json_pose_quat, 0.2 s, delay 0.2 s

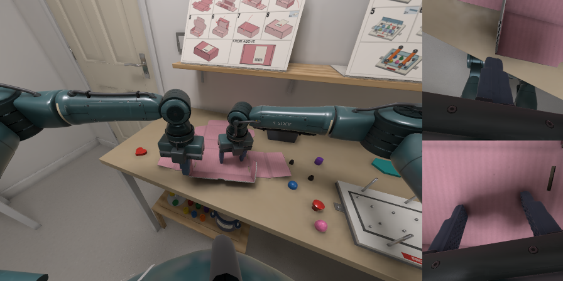R 508 -46 16, 14 3 -99, 21 -98 0, 70. L 391 102 74, 0 1 -100, -4 -100 -1, 0. Base. Camera 113 6 412, 79 6 -62, 7 -100 0
{"right": {"position": [0.508, -0.046, 0.016], "rotation": [0.006, -0.992, -0.105, -0.072], "gripper": 0.070}, "left": {"position": [0.391, 0.102, 0.074], "rotation": [0.004, -1.000, 0.022, 0.002], "gripper": 0.000}, "base": [0.000, 0.000, 0.000]}

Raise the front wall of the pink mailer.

{"right": {"position": [0.509, -0.047, 0.001], "rotation": [0.001, -0.992, -0.108, -0.072], "gripper": 0.071}, "left": {"position": [0.417, 0.101, 0.075], "rotation": [0.003, -0.999, 0.020, 0.035]}}
